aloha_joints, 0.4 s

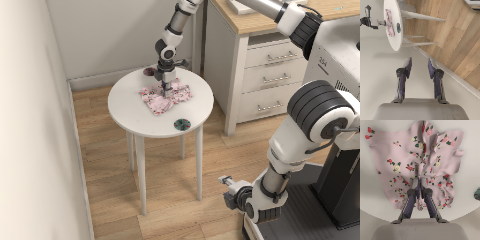R joints 120 40 93 -44 -28 -12, 504 -500 635, 0 0 -100, -28 96 0, 3. L joints 123 3 117 88 -50 -78, 483 91 737, 7 -78 -62, -14 61 -78, 40. Torso joints 490. Camera 813 688 1662, -21 -69 -70, -96 29 0
[2.149, 0.048, 2.044, 1.539, -0.870, -1.354, 0.41, 2.100, 0.703, 1.625, -0.765, -0.482, -0.208, 0.03, 0.490]

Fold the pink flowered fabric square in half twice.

[2.149, 0.047, 2.043, 1.538, -0.870, -1.352, 0.41, 2.107, 0.706, 1.627, -0.768, -0.488, -0.207, 0.01, 0.490]
